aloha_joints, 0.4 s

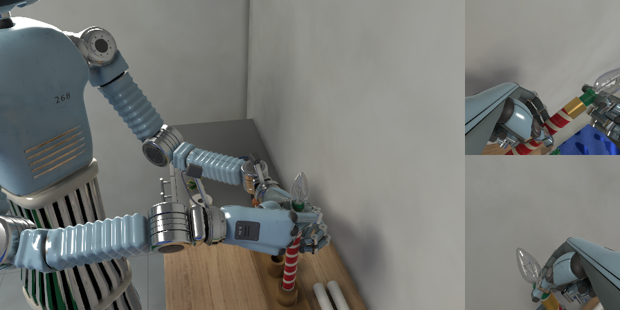R joints 53 22 -36 71 -104 24 -136, 666 135 299, -14 93 -34, 98 17 8, 2, tips 17 70 126, 16 107 128, 7 69 79, -9 64 58, -22 62 51. L joints 25 13 9 70 92 -37 8, 664 151 194, 18 -98 -1, -98 -18 0, 21, tips 16 -70 128, 25 -108 127, 7 -108 127, -10 -63 58, -22 -62 51. Torso joints 596. Camera 883 -390 791, -47 68 -56, 82 57 0
[0.434, 0.227, 0.153, 1.216, 1.603, -0.652, 0.148, 0.20, 0.016, -0.070, 0.128, 0.025, -0.108, 0.127, 0.007, -0.108, 0.127, -0.010, -0.063, 0.058, -0.022, -0.062, 0.051, 0.917, 0.381, -0.622, 1.234, -1.819, 0.413, -2.370, 0.02, 0.017, 0.070, 0.126, 0.016, 0.107, 0.128, 0.007, 0.069, 0.079, -0.009, 0.064, 0.058, -0.022, 0.062, 0.051, 0.596]

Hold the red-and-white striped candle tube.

[0.434, 0.227, 0.154, 1.216, 1.603, -0.652, 0.148, 0.06, 0.016, -0.075, 0.126, 0.025, -0.104, 0.127, 0.007, -0.105, 0.127, -0.010, -0.064, 0.058, -0.021, -0.062, 0.051, 0.915, 0.379, -0.624, 1.233, -1.818, 0.410, -2.373, 0.00, 0.017, 0.080, 0.124, 0.018, 0.093, 0.124, 0.007, 0.068, 0.076, -0.010, 0.064, 0.058, -0.021, 0.062, 0.051, 0.596]
